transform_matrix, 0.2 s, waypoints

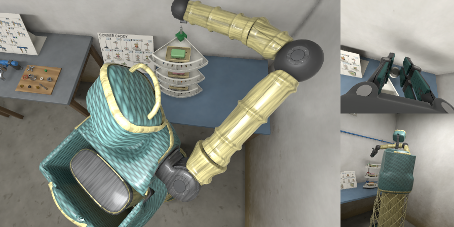R 700 289 572, 60 35 -71, 51 -86 1, 24. Base. Camera 52 -221 1297, 22 27 -94, 66 -75 -6
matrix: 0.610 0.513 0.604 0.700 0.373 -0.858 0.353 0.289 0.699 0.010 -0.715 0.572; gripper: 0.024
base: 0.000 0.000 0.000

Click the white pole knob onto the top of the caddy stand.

matrix: 0.597 0.538 0.595 0.695 0.385 -0.843 0.376 0.318 0.704 0.005 -0.710 0.559; gripper: 0.000
